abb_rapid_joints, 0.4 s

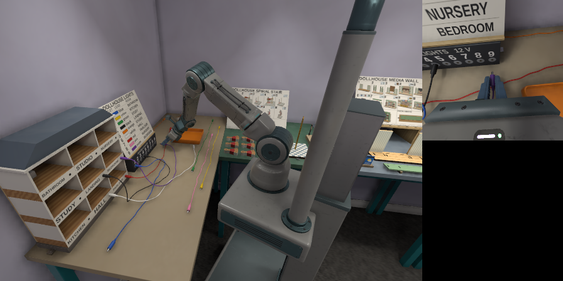R joints -2 53 -24 100 -70 -41 52, 706 -84 834, 64 27 -72, 38 -93 -1, 11. Torso joints 516. Base. Camera -57 652 1426, 45 -75 -49, -86 -52 2
MoveAbsJ [-1.7,53.1,-24.0,100.0,-70.2,-41.0,52.4], vmax, fine, tool0;
g_MoveTo 10.7;
Set_torso [515.5];
Set_base [0.0,0.0,0.0];

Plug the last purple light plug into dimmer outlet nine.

MoveAbsJ [-1.9,53.5,-23.8,98.2,-71.5,-40.3,54.3], vmax, fine, tool0;
g_MoveTo 0.0;
Set_base [0.1,0.0,0.0];
